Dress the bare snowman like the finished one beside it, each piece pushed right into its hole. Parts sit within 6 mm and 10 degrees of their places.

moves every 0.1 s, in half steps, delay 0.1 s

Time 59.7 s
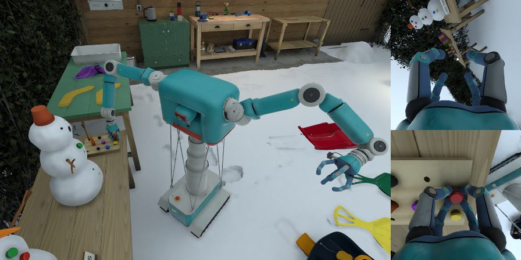C539 R362748532500600500588500453023t500483623i518500623m500519623r482500623e376632566 L629655367419541459521587545056t500534623i534500623m500465623r465500623e624601432

R500476500t500529479i460500466m500461468r539500466
R500454498
R502440496502498502500
R504436485507492505500
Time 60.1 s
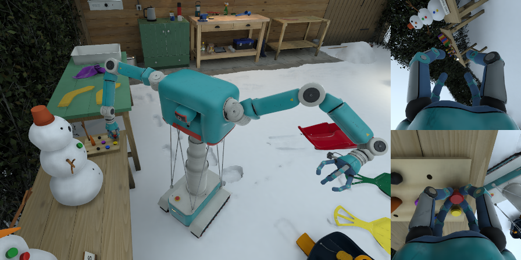C539 R362742532499600500588500453020t500484622i517500622m500518622r483500622e378628570 L629655367419541459521587545056t500534623i534500623m500465623r465500623e624601432

R512432462511486513500
R519430439516480518500
R524434425519476522500
R525442419517476522500
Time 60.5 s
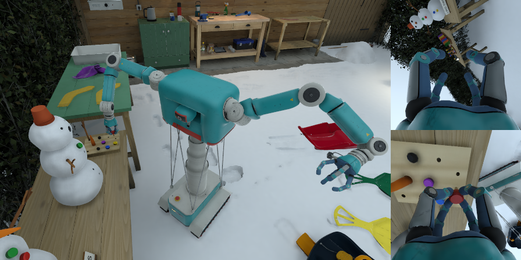C539 R365728522489599509592514464020t500485622i517500622m500518622r483500622e378624567 L629655367419541459521587545056t500534623i534500623m500465623r465500623e624601432

R525448421517476522500
R524452425515476523500e479494418
R524456427515474523500
R522458429515474525500
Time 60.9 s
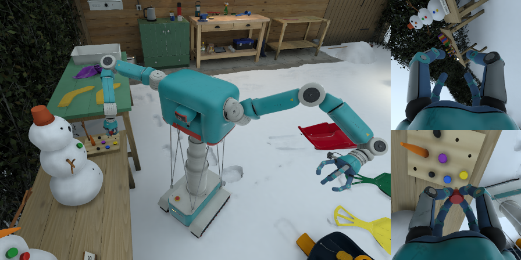C539 R369718507472595516593531481020t500485622i517500622m500518622r483500622e374624556 L629655367419541459521587545056t500534623i534500623m500465623r465500623e624601432

R521462433513476525500
R521466435513476523500
R521466435513474523500
R519468438513474525500
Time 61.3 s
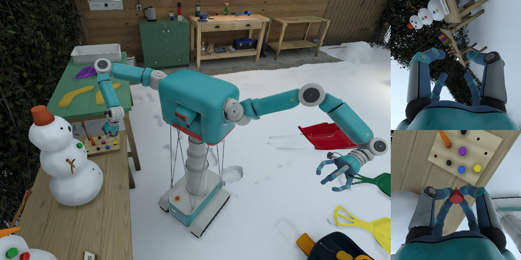C539 R374709491450585518587550505020t500485622i517500622m500518622r483500622e373623532 L629655367419541459521587545056t500534623i534500623m500465623r465500623e624601432

R518470442513476525500
R516470444511476525500
R516472444511474525500
R516472446511474525500
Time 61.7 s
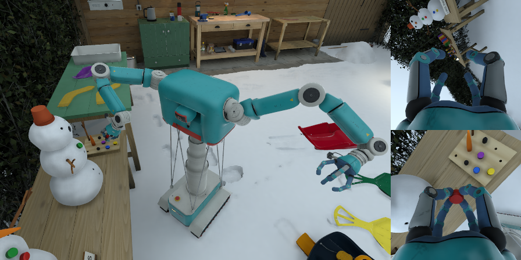C539 R376703479434574515575562523020t500485622i517500622m500518622r483500622e375622518 L629655367419541459521587545056t500534623i534500623m500465623r465500623e624601432

R516472446513476525500
R516474446511476525500e533492430
R514474446511474527500
R512474448511474527500
